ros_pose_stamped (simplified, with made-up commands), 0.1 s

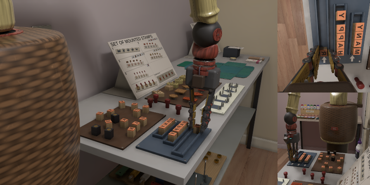R 572 -221 36, -1 1 -100, -4 100 1, 24. Camera -181 -488 395, 79 52 -32, 55 -84 1
pose: {position: {x: 0.5718, y: -0.2207, z: 0.0356}, orientation: {x: 0.022, y: -1.000, z: -0.003, w: 0.003}}
gripper: {position: 0.0241}

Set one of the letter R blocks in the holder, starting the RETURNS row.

pose: {position: {x: 0.5714, y: -0.2207, z: 0.0356}, orientation: {x: 0.022, y: -1.000, z: -0.003, w: 0.003}}
gripper: {position: 0.0344}
